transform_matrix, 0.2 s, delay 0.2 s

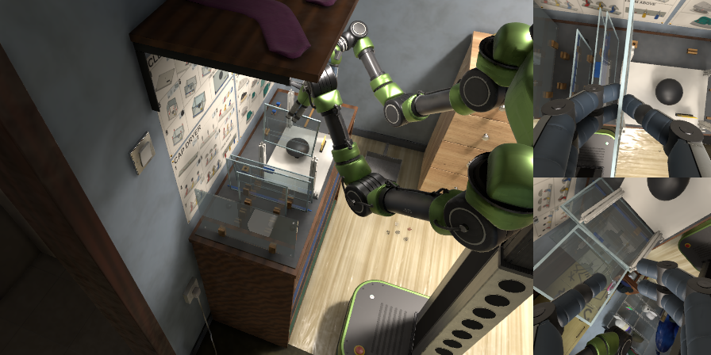R 589 -418 1181, 13 69 -71, -64 -49 -59, 30, tips 0 -24 145, 12 23 147, -12 23 146. L 613 -178 1221, 41 1 -91, 3 -100 0, 0, tips 0 6 144, 12 -8 146, -12 -7 146. Base. Camera 319 803 2105, 24 -60 -76, -93 -36 0
right matrix: 0.759 -0.637 0.130 0.589 -0.531 -0.493 0.689 -0.418 -0.375 -0.592 -0.713 1.181; gripper: 0.030; thumb: 0.000 -0.024 0.145; index: 0.012 0.023 0.147; middle: -0.012 0.023 0.146
left matrix: 0.910 0.027 0.415 0.613 0.024 -1.000 0.012 -0.178 0.415 -0.002 -0.910 1.221; gripper: 0.000; thumb: 0.000 0.006 0.144; index: 0.012 -0.008 0.146; middle: -0.012 -0.007 0.146
base: 0.000 0.000 0.000

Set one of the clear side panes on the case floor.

right middle: -0.012 0.022 0.146
left matrix: 0.909 0.027 0.415 0.612 0.024 -1.000 0.012 -0.178 0.416 -0.001 -0.910 1.211; thumb: 0.000 -0.015 0.133; index: 0.012 0.011 0.136; middle: -0.012 0.013 0.136
